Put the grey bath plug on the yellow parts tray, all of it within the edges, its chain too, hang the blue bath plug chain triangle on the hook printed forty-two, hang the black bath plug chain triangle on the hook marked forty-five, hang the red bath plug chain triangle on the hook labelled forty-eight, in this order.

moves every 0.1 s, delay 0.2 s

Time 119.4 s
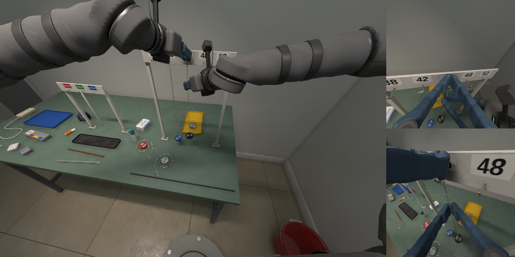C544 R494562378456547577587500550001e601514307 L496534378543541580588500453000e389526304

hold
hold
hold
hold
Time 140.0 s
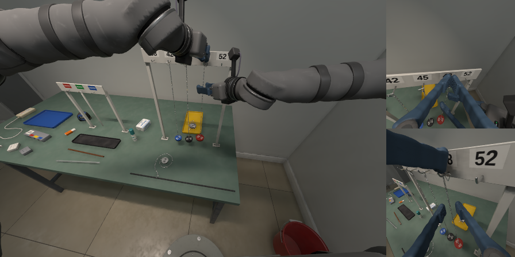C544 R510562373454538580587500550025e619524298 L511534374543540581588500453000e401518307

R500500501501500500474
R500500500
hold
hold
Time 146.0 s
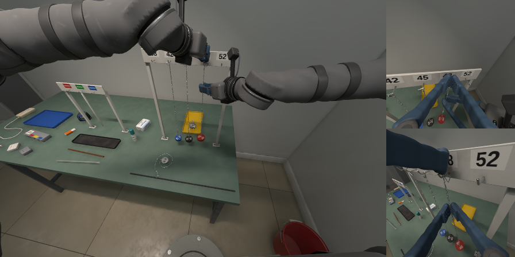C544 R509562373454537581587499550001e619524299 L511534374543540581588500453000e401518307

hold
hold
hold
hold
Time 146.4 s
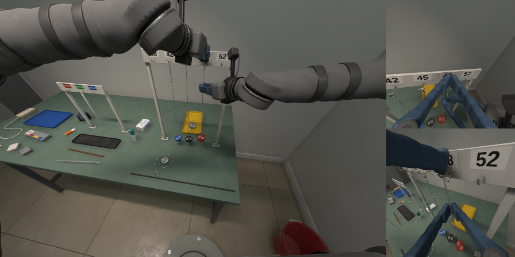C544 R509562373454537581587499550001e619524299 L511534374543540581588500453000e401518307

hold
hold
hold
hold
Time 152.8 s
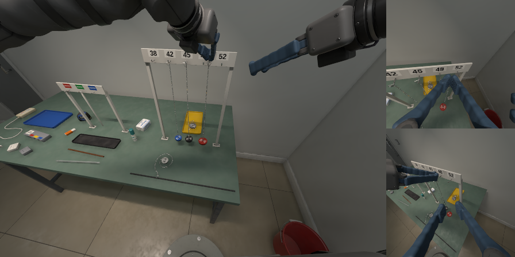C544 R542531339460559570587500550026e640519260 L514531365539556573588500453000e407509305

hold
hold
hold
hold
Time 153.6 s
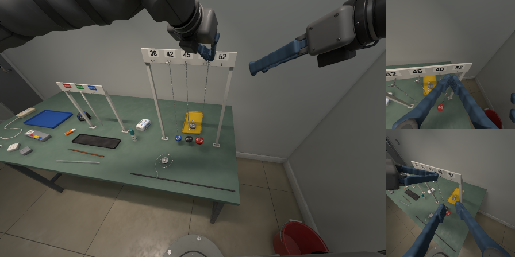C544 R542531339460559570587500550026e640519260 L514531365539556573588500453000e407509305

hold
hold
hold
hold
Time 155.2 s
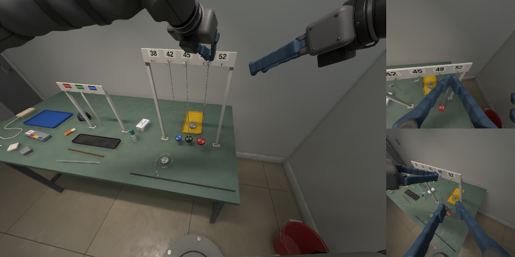C544 R542531339460559570587500550026e640519260 L514531365539556573588500453000e407509305

hold
hold
hold
hold
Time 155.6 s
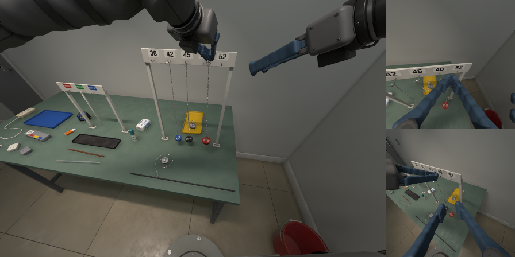C544 R542531339460559570587500550026e640519260 L514531365539556573588500453000e407509305

hold
hold
hold
hold
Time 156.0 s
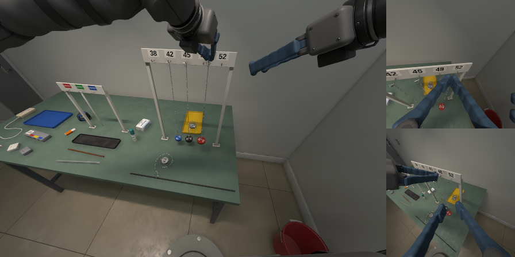C544 R542531339460559570587500550026e640519260 L514531365539556573588500453000e407509305

hold
hold
hold
hold
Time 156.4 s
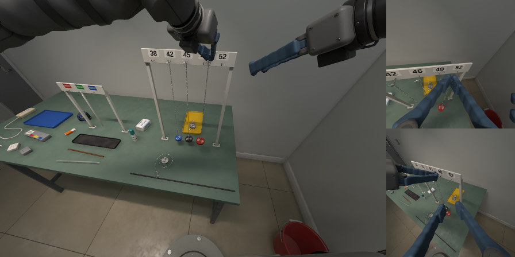C544 R542531339460559570587500550026e640519260 L514531365539556573588500453000e407509305

hold
hold
hold
hold
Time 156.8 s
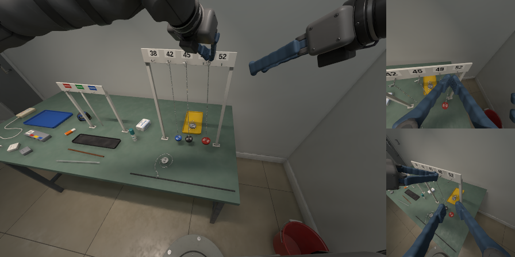C544 R542531339460559570587500550026e640519260 L514531365539556573588500453000e407509305

hold
hold
hold
hold
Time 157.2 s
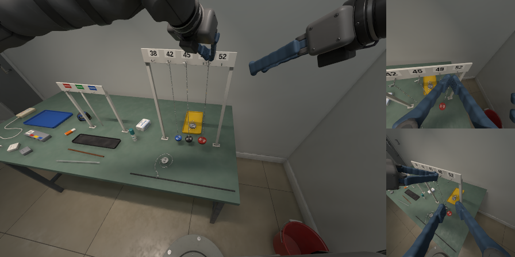C544 R542531339460559570587500550026e640519260 L514531365539556573588500453000e407509305

hold
hold
hold
hold
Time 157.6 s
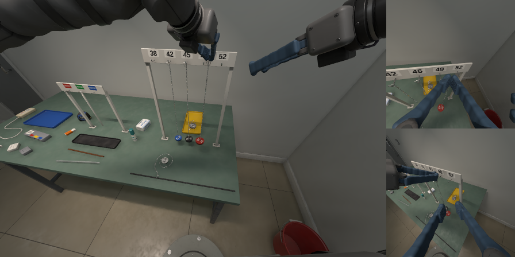C544 R542531339460559570587500550026e640519260 L514531365539556573588500453000e407509305

hold
hold
hold
hold
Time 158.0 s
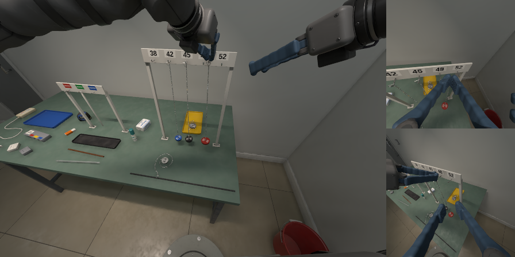C544 R542531339460559570587500550026e640519260 L514531365539556573588500453000e407509305

hold
hold
hold
hold
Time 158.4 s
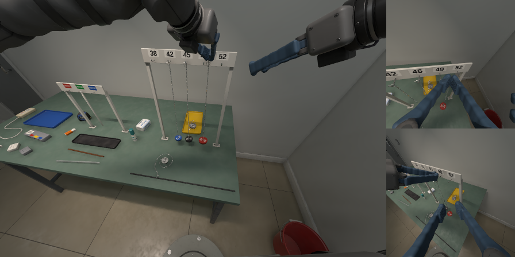C544 R542531339460559570587500550026e640519260 L514531365539556573588500453000e407509305

hold
hold
hold
hold
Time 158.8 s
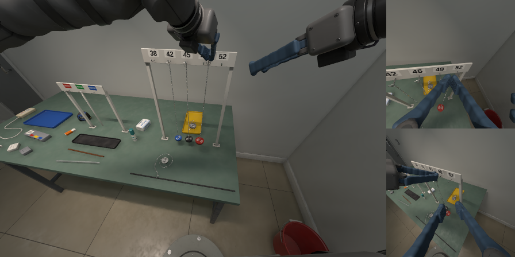C544 R542531339460559570587500550026e640519260 L514531365539556573588500453000e407509305

hold
hold
hold
hold
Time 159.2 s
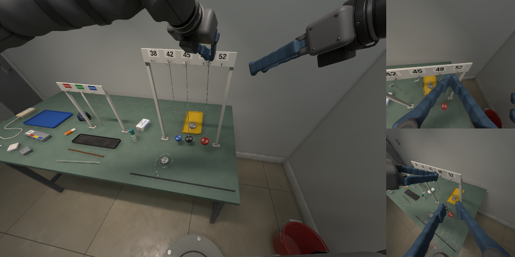C544 R542531339460559570587500550026e640519260 L514531365539556573588500453000e407509305

hold
hold
hold
hold
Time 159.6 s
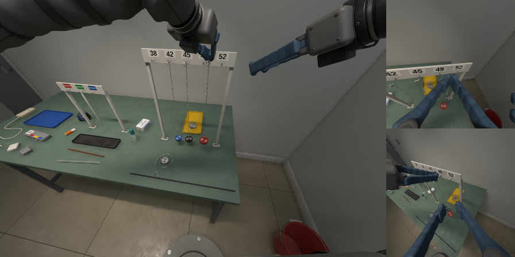C544 R542531339460559570587500550026e640519260 L514531365539556573588500453000e407509305

hold
hold
hold
hold
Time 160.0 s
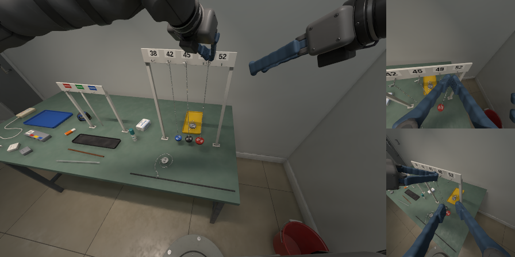C544 R542531339460559570587500550026e640519260 L514531365539556573588500453000e407509305

hold
hold
hold
hold
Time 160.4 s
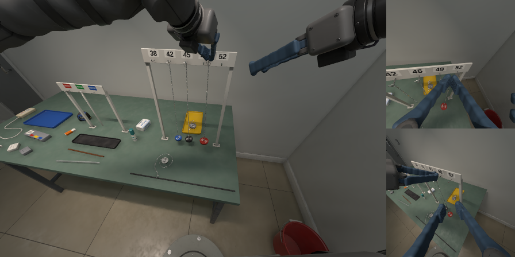C544 R542531339460559570587500550026e640519260 L514531365539556573588500453000e407509305

hold
hold
hold
hold
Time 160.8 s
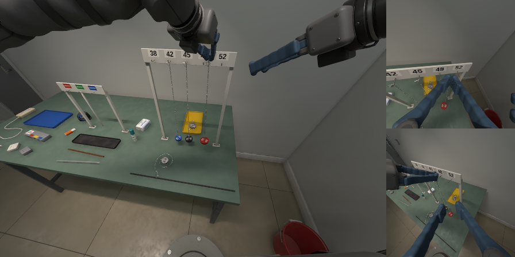C544 R542531339460559570587500550026e640519260 L514531365539556573588500453000e407509305

hold
hold
hold
hold
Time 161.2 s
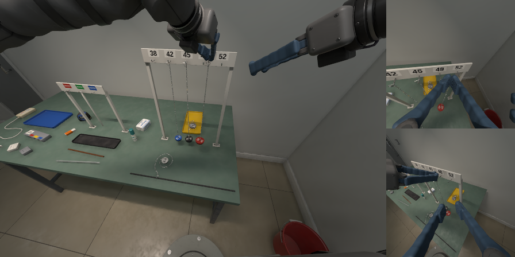C544 R542531339460559570587500550026e640519260 L514531365539556573588500453000e407509305

hold
hold
hold
hold
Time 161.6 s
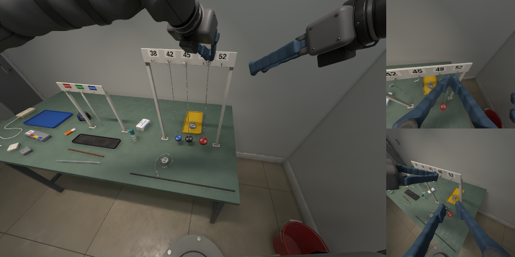C544 R542531339460559570587500550026e640519260 L514531365539556573588500453000e407509305

hold
hold
hold
hold
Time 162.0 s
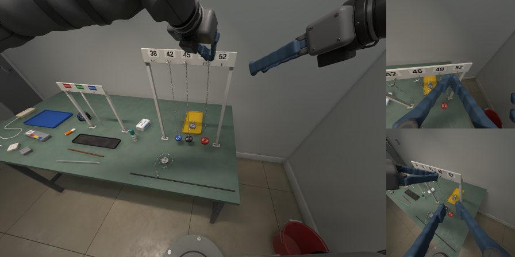C544 R542531339460559570587500550026e640519260 L514531365539556573588500453000e407509305

hold
hold
hold
hold
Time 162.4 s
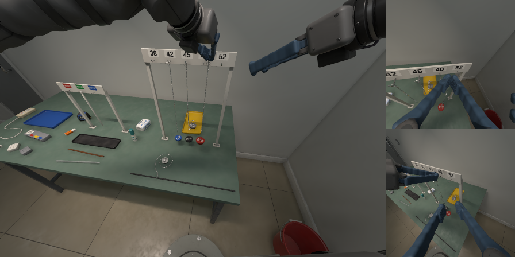C544 R542531339460559570587500550026e640519260 L514531365539556573588500453000e407509305

hold
hold
hold
hold
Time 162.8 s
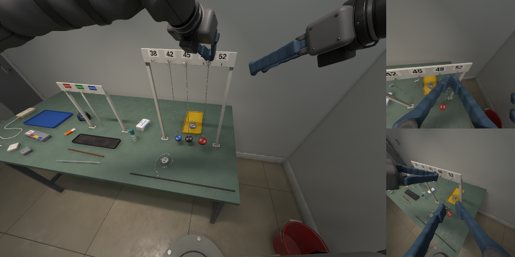C544 R542531339460559570587500550026e640519260 L514531365539556573588500453000e407509305

hold
hold
hold
hold
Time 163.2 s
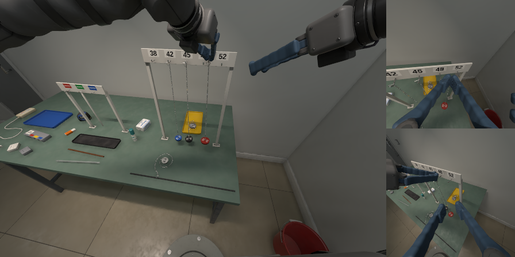C544 R542531339460559570587500550026e640519260 L514531365539556573588500453000e407509305

hold
hold
hold
hold
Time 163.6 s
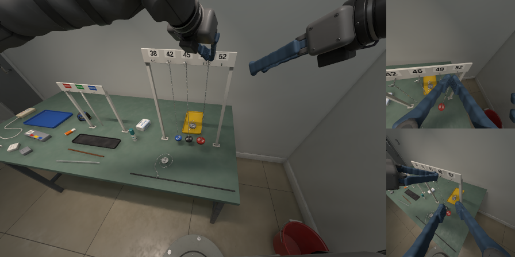C544 R542531339460559570587500550026e640519260 L514531365539556573588500453000e407509305

hold
hold
hold
hold
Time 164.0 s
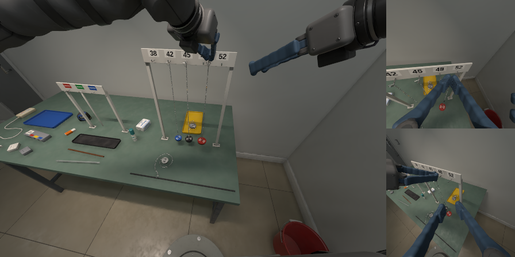C544 R542531339460559570587500550026e640519260 L514531365539556573588500453000e407509305

hold
hold
hold
hold
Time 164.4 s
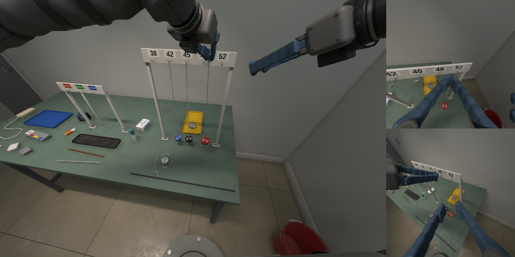C544 R542531339460559570587500550026e640519260 L514531365539556573588500453000e407509305

hold
hold
hold
hold
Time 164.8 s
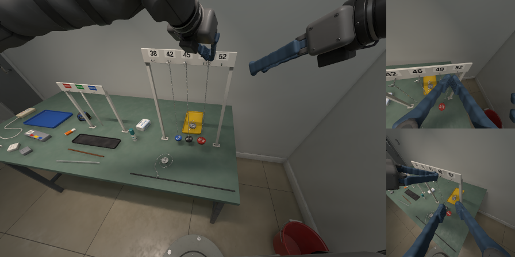C544 R542531339460559570587500550026e640519260 L514531365539556573588500453000e407509305

hold
hold
hold
hold
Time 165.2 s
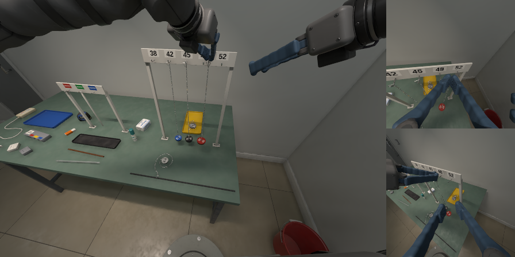C544 R542531339460559570587500550026e640519260 L514531365539556573588500453000e407509305

R498503502 L498500501
R495506504501500501500 L496500503
R490512509502500501500 L492501505
R485517513504500502500 L489501507
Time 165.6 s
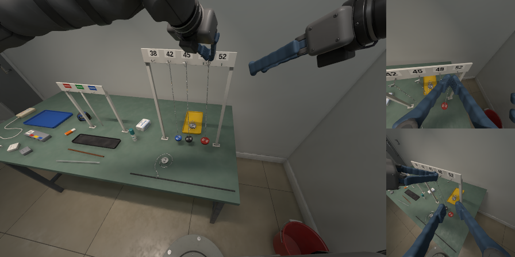C544 R542531339460559570587500550026e640519260 L514531366539556573588500453000e407509305

R482521516505500502500 L489501508
R480523517505500503500 L491501508
R479523517505500503500 L495501507
R479524517505500503500 L498501506
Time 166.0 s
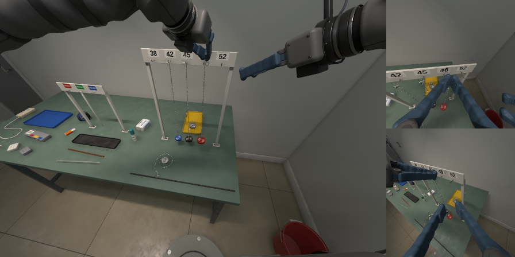C544 R537537343459555572587500549026e639519264 L511531368539556573588500453000e405510305

R479524517505500503500 L500500506
R479524517505499503500 L501500506
R479524519505499503500 L502501505
R478524520505499503500 L502502505
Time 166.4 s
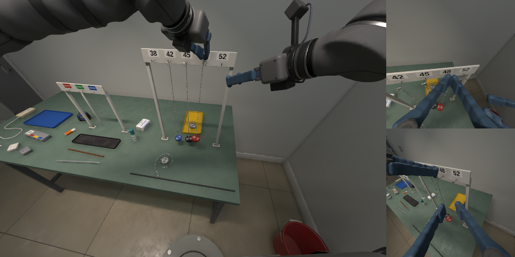C544 R530545349457550575587500549026e637519270 L510532370539556573588500453000e404511305

R478524520505500503500 L501503504
R479524518505500503500 L501504504
R479524516505500503500e485506528 L501504503
R480523515505500503500 L501504503
